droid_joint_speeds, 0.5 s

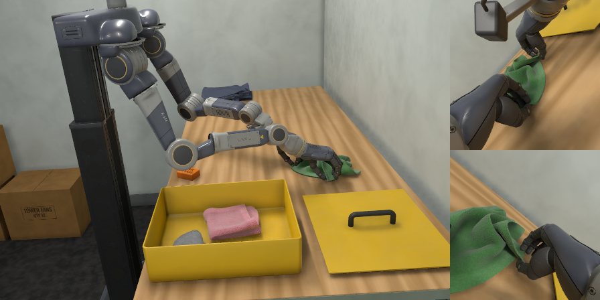R joints 15 30 -36 62 -3 -34 25, 672 -142 24, 32 2 -95, 95 5 32, 21, tips 15 30 124, 21 65 125, 4 66 125, -12 64 122, -28 66 110. L joints 13 27 -54 73 4 -42 24, 575 -10 15, 21 -9 -97, -90 37 -22, 2, tips 16 -43 120, 21 -58 124, 4 -61 124, -13 -59 122, -28 -62 109. Torso joints 626. Base. Camera 391 -1381 639, -4 93 -38, 100 1 -8

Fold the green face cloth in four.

[-0.06, -0.18, 0.17, -0.01, -0.51, 0.45, 0.30, 0.92, 0.000, 0.008, 0.000, 0.000, -0.013, 0.000, 0.000, -0.013, 0.000, 0.000, -0.009, 0.000, -0.001, -0.009, 0.000, 0.04, -0.14, 0.02, 0.01, -0.21, 0.27, 0.06, 1.00, 0.000, -0.005, 0.000, 0.000, 0.005, 0.001, 0.000, 0.005, 0.000, 0.000, 0.007, 0.000, 0.000, 0.003, 0.000, 0.000, 0.000, 0.000, 0.000]
